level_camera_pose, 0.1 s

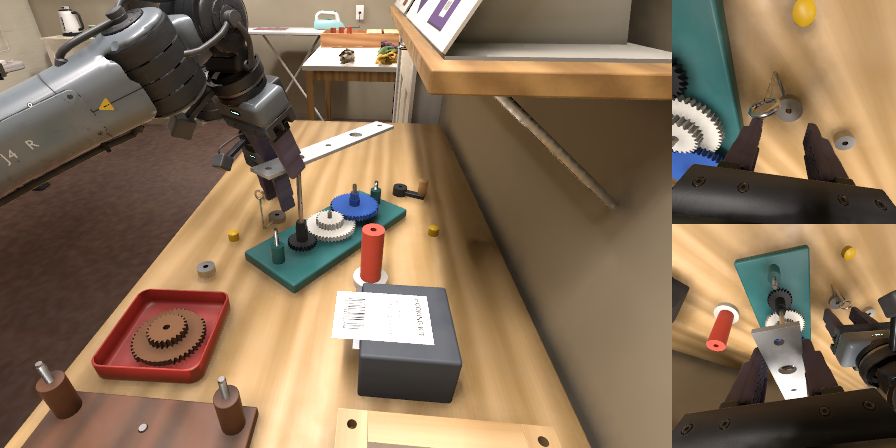R -78 219 508, 28 91 31, -74 0 67, 42. L -114 359 652, 15 98 12, -63 0 77, 49. Base. Camera 409, 0 54 84, 100 0 0
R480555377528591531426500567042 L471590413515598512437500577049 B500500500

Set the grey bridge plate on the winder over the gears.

R481554377529590532426500567032 L470593413512598513430500571049
